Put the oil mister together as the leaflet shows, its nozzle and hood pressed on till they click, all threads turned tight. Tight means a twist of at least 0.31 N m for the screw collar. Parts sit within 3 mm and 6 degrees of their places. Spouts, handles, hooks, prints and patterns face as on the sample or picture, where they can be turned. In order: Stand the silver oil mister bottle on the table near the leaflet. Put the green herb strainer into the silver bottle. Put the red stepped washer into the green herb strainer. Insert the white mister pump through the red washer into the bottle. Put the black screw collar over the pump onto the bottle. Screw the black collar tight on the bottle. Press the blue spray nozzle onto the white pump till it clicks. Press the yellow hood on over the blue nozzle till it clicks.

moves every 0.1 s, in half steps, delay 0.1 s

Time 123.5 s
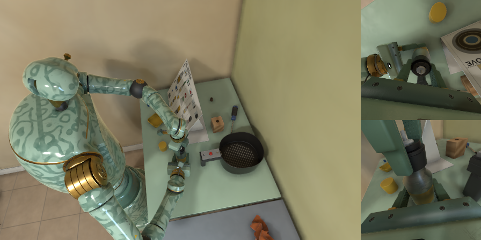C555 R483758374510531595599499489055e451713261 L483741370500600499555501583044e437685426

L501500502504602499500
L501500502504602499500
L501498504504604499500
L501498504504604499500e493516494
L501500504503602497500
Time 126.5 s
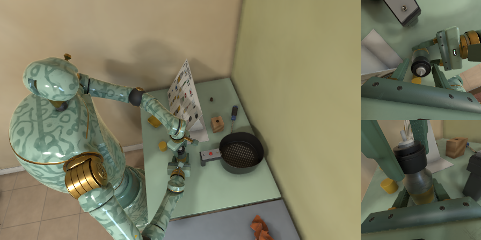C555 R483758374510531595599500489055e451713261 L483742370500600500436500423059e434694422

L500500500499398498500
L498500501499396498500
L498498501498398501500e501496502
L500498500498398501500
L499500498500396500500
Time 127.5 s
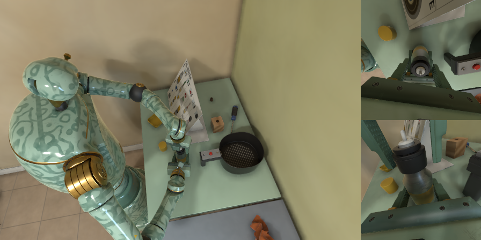C555 R483758374510531595599500489055e451713261 L483742370500600500598500481059e436689424

L498498501499396498500
L499498498500398500500e503494501
L499498498498396501500
L500500500498398501500
L499498503500398500500
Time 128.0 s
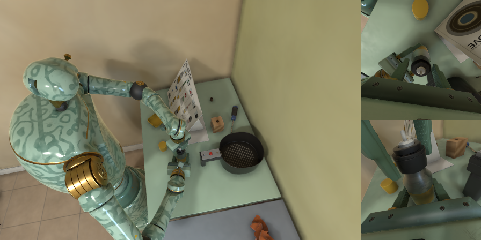C555 R483758374510531595599500489055e451713261 L483742370500600500570500572059e437687425

L497498499500396500500
L499500498497398499500
L500500500497398499500
L498498501498398501500
L498498501498396501500
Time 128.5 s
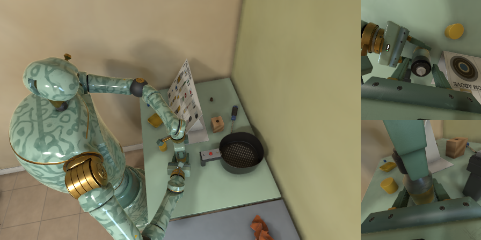C555 R483758374510531595599500489055e451713261 L483742370500600500478500598059e438683426

L500498500500398500500
L500498500500400500500e502490499
L500500500500414500500
L498500501499434498479
hold
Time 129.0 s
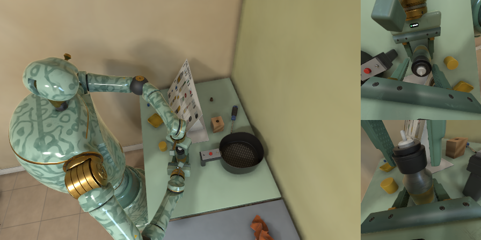C555 R483758374510531595599500489055e451713261 L483742370500600500410500544057e439679426

L500498500500504500500
L500498500500542500500
L499498498500572500500
L500500500500590500500
L500500500500598500500
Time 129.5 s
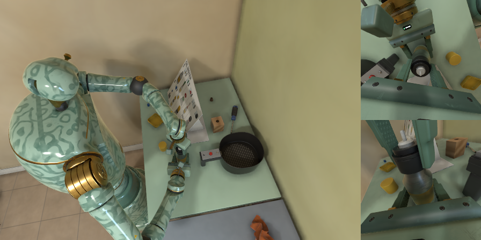C555 R483758374510531595599500489055e451713261 L483742370500600500428500569045e439680427

L500500500500602500500
L500500500502600499500
L500500500502602499500
L500498500502604499500
L500500500502604499500
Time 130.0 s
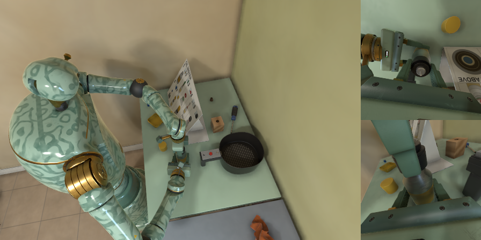C555 R483758374510531595599500489055e450713261 L483742370500600499517501599045e438684426

L500500500502602499500
L500500500502602499500
L500500500502604499500
L500500500501602497500
L500500500501602497500e493516494
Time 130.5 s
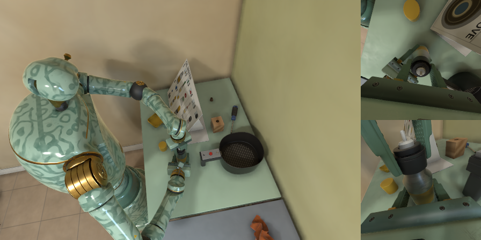C555 R483758374510531595599500489055e450713261 L483742370499600499592501540045e437687425

L500500500503602497500
L500500500501604497500
L501500502501602497500
L501500502501604497500
L502500499501604497500
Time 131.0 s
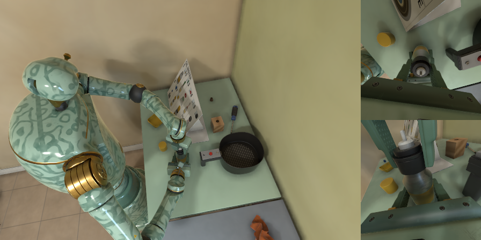C555 R483758374510531595599499489055e450713261 L483742370499600500584501446045e435690424

L502500499501602497500
L500500500500604496500
L500498500500602496500
L502500499499602498500
L502500499499604498500e493514494
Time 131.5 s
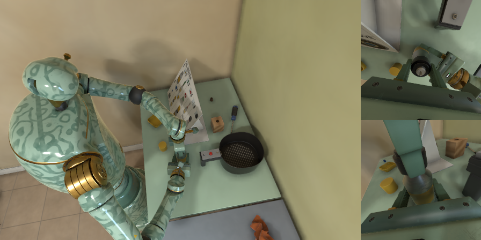C555 R483758374510531594599499489055e450713261 L483742370499600500502500400045e435692423

L500498500499604498500
L500498500499602498500
L502498499499602498500
L502498499499602498500
L500498500499586498500
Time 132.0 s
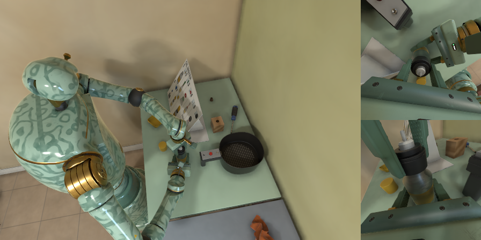C555 R484758374510531594599500489055e451713261 L483742370499600500418500443045e433695421

L500498500499566498500
L499498498499540498500
L500498500500520500504
hold
L498498501502508499500
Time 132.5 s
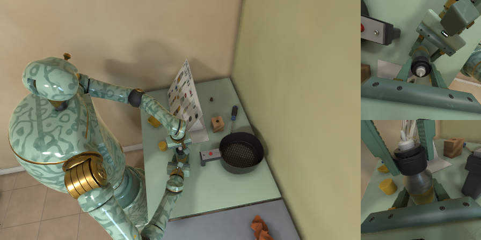C555 R484758374513531594599500486055e450713261 L483742370500600499403500477045e433695421

hold
hold
hold
R496500500500492500525 L499498503502506499525
hold
hold
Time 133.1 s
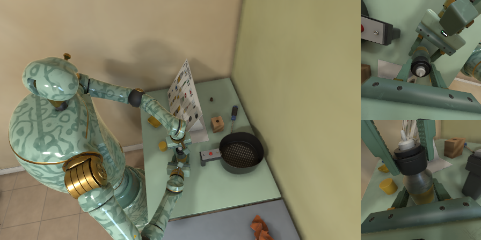C555 R483758374512531594599500487073e450713261 L483742370500600500402500478056e433695421

L499500498
R500498500
hold
R500498500
hold
hold
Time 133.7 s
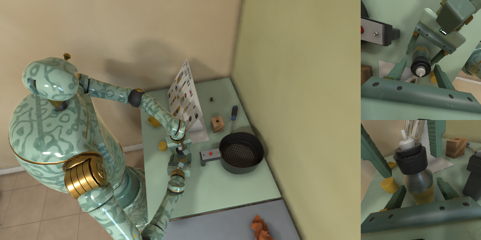C555 R483758374510531595599500490080e450713261 L483742370500600501402500480070e433695421

R498492490 L498484501
R497484477 L497466503
R495474461 L492448512497496497500
R494468446 L485438527493492492495
R493472434 L473452552487486488500
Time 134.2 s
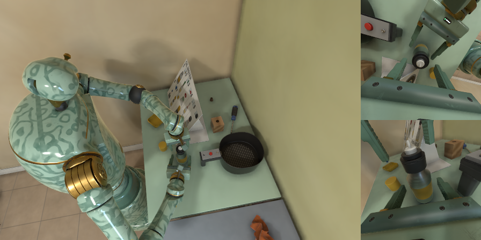C555 R483754367510531595599500490080e449709257 L482734372502600499403502478069e434693424

R494482425 L461468571481480484496e456528606
R497490415 L457476582478476483500e438538609
R496498409 L457478582480476482496e429534599
R497500406 L459478581480476482500
R497500406500502500500 L460480583480476482500
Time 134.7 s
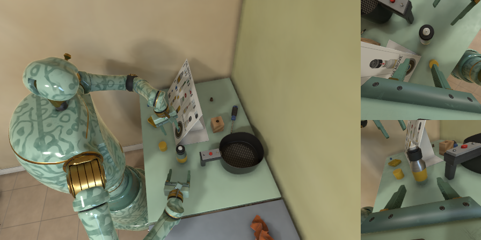C555 R482750344509531595600500490080e439700243 L472725391521596483410512458057e422698451

R498502415 L465486580483474483500
R498502425 L469496579484472482496e403532554
R499502442 L477506578485472484500e398534540
R498500462 L483512576488470485500e402528530
R499500481 L488518573490468487500e409524521
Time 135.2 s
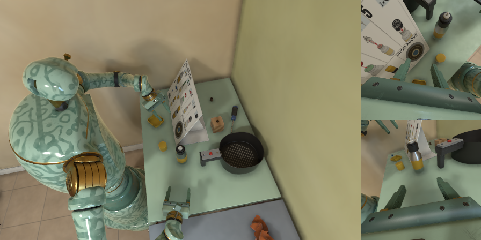C555 R481750326510531594599500490080e430692236 L464723411539589476424517437053e395707469

L491526570490468487500
L497532568493466488500
L498536565493466488500
R500500500 L495536562494466490500
L490538562494466490500e434514490
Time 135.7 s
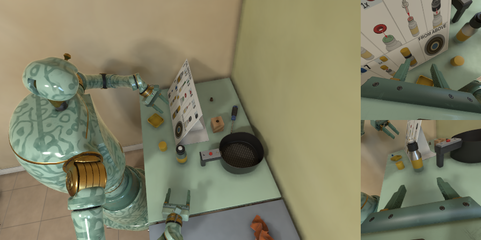C555 R481750323510531595599500489080e429691236 L462731430556581484450518415053e372712472

L483538560494466490500e430514487
L474538560494466491500
L465540557493464492500
L455540554492464490500
L443538551492466490500e414494478
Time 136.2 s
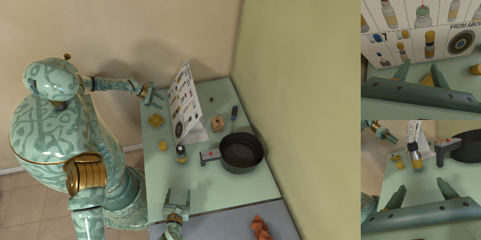C555 R481750324510531595599500489080e429691236 L455743449567575501486514402053e353714469

L431540549491466493500e412490473
L424542547491466495500e410484469
L421540546491466493500e414482461
L423538544491466493500e421484454
L427538539491470495500e433488451
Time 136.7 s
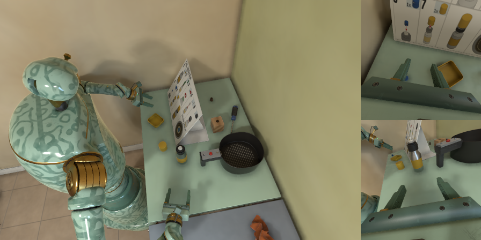C555 R481750324510531595599500489080e429691236 L435754462569570517519505402053e328710462

L445528530495478498500
L463518521497484499500
L483508511
L494504502
hold
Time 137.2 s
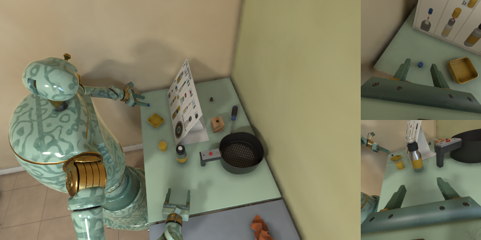C555 R481750324510531595599500489080e429691236 L424759468568569524533501406053e316707454

hold
hold
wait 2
L510510503500500500490
L519524503499500498481
L523534504
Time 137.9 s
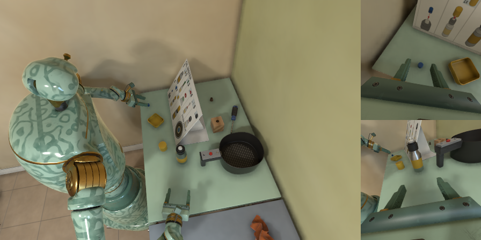C555 R481750323510531595599500489080e429691236 L425760468568570525534501406051e317708453

L520538503500500500500
L512534502
L504524500
hold
hold
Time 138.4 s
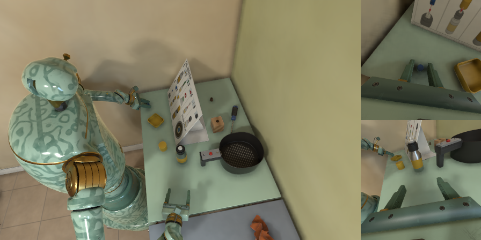C555 R481750323510531595599500489080e429691236 L429768469568569525534500406034e322713452

hold
L497504499
L497498499e499502498
L497496499
hold
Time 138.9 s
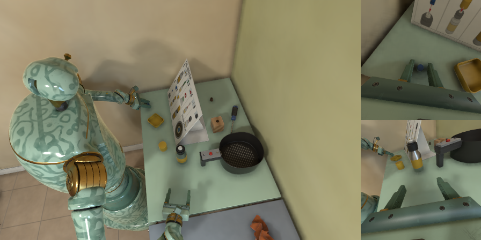C555 R481751324510531595599500489080e429691236 L429768469568569524534500406034e322713452

hold
hold
L500498500500500500473
L500498500
hold
hold
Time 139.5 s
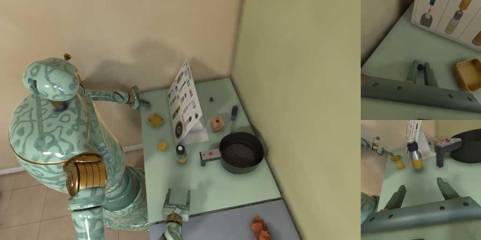C555 R481750324510531595599500489080e429691236 L429768469568569524534500406017e322713452

hold
hold
L500484500
L503468497
L523456482500506500500
L546450465500512500500e534508521
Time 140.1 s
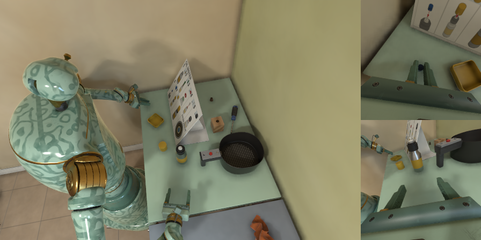C555 R481750324510531595599500489080e429691236 L430763468568569524533500406015e321712453

L564454451500516500500e552522518
L575460440500520500500e569532516
L577464433498522501500e575534511
L572464431498522501500e577532504
L567464426499520498500e578532495
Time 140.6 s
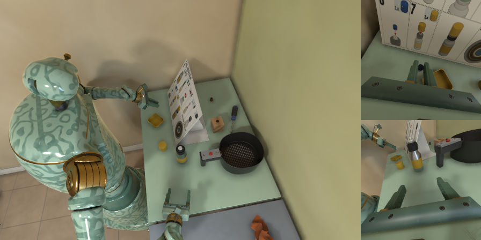C555 R481750324510531595599500489080e429691236 L447753455570570514518501402015e337719457

L562464422499520498500e578532486
L555462416500520500500e577530478
L549462412500518500500e577526472
L544464410498516501500e575522466
L540464407498518501500e574520460
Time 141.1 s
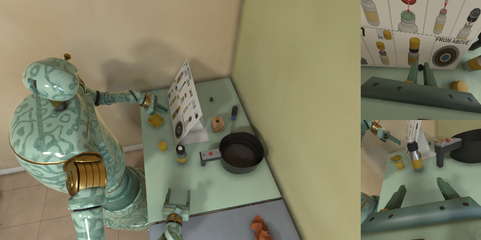C555 R481750324510531595599500489080e429691236 L465742430572569499499500400015e359727453

L536464406499518498500e570516459
L533466403499518498500e568514456
L526470404500520500500e566508455
L524470398500520500500e564504451
L520472398498520501500e558500451
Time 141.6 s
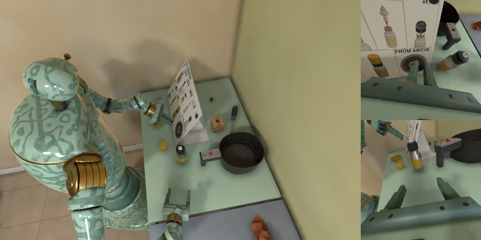C555 R481750324510531595599500489080e429691236 L473734406571569488483500402015e378731440

L513474398498522501500e554498451
L509474402500522500500e546496454
L506480412500520500500e540494459
L505484431499516498500e528494467
L502490456499510498500
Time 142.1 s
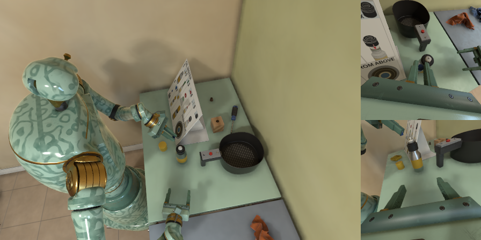C555 R481751323510531595599500489080e429691236 L477726377567570473463500407015e393730427

L500494478
L500498496498502501500
hold
hold
hold
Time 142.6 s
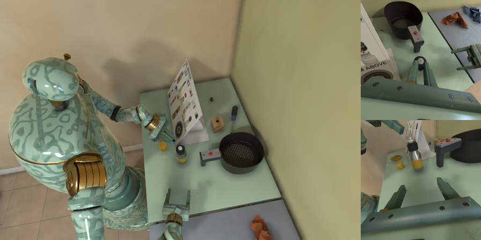C555 R481750323510531595599500489080e429691236 L478725373566569470459500409015e395730424

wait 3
L512502493
L526506485
L532508483
L530506484
L518506491
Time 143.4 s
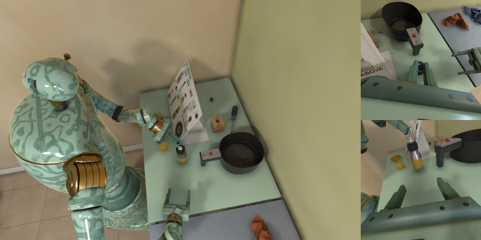C555 R481751323510531595599500489080e429691236 L484727370566569470459499409015e399728423

L506506498
L498508501
L498510501
L500512500
L500510500
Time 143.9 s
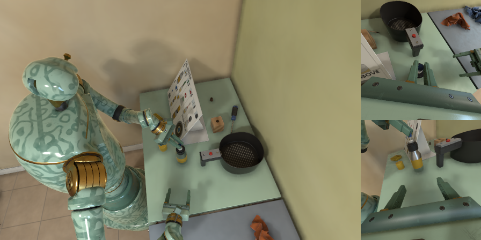C555 R481750324510531595599500489080e429691236 L485729369566569470459500409015e400728423

L498508501
hold
hold
L498512501
L498516501
L501520502
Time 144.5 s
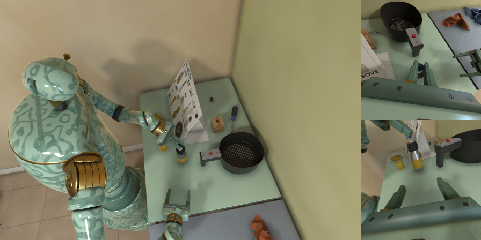C555 R481750323510531595599500489080e429691236 L485730369567568470459500409015e399728424

L501524502
L501524502
hold
hold
L499526503
L499530503e493506494
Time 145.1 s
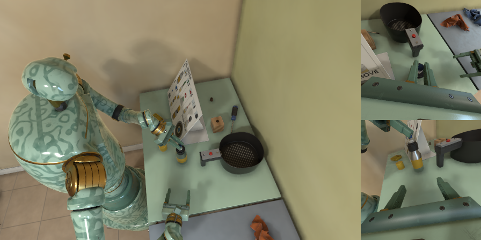C555 R481750323510531595599500489080e429691236 L485730369568567469459499409015e399728425

Le493504492
hold
hold
hold
L501534502
L501536502
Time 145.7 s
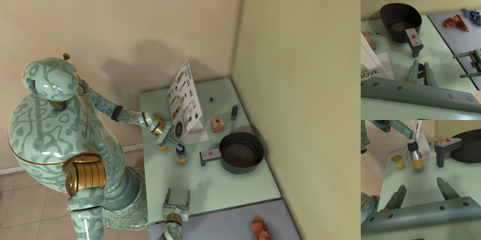C555 R481750323510531595599499489080e429691236 L485730369568566469459499409015e398729424

L501538502
hold
L501532502
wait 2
L499534503
L499538503
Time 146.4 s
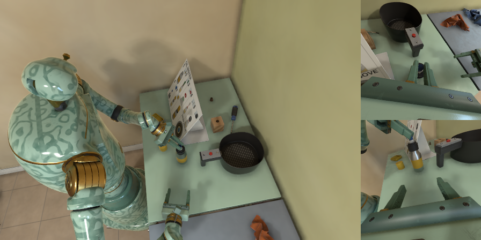C555 R481750323510531595599499489080e429691236 L485731369568566469459499409015e397729424

hold
hold
L499526503
L499514503
L499504503
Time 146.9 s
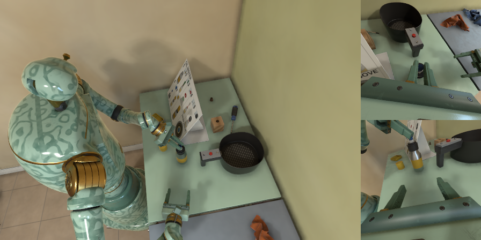C555 R481750323510531595599500489080e429691236 L485731369568567469459499409015e397729424

L498496501
L500488500
L500482500
L498486501
hold
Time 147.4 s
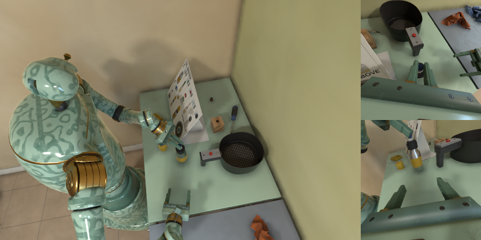C555 R481750324510531595599500489080e429691236 L485730369566569470459500409015e400728423

L500498500
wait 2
L498504501
L498510501
L500512500
L500508500
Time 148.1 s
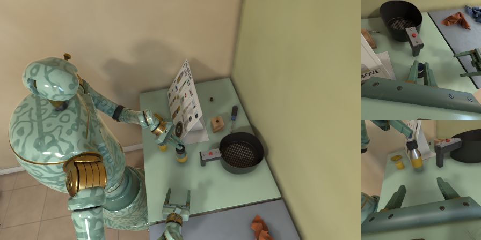C555 R481750323510531595599500489080e429691236 L485730369566569470459499409015e399728424

L498504501
L498500501500500500537
hold
hold
hold
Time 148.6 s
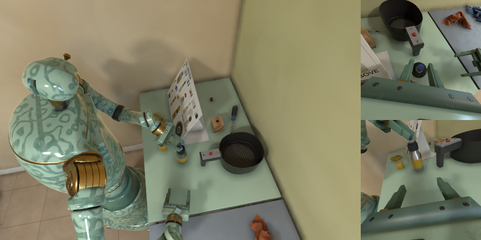C555 R481750323510531595599500489080e429691236 L485731369566569470459500409051e399728424

hold
hold
L493486503e497504493
L481476507500500500507
L466488518503504503500
L453512529505510507511
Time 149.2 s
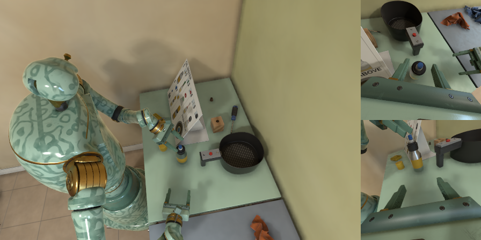C555 R481750323510531595599500489080e429691236 L482728370566569470459500409059e398729423

L448546538504514509500
L449570544503514507500e437512557
L445574552501510502500e414510564
L442562555498506494500e400502568
L436556549495500493500e393498555
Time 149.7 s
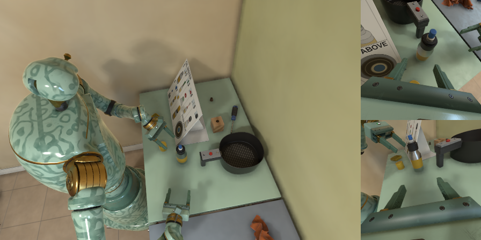C555 R481750323510531595599500489080e429691236 L468743382559573465449500414068e383731437

L437550536496494495503e399498533
L451538522499494496500
L468526511501494497500
L484514504
L494504500
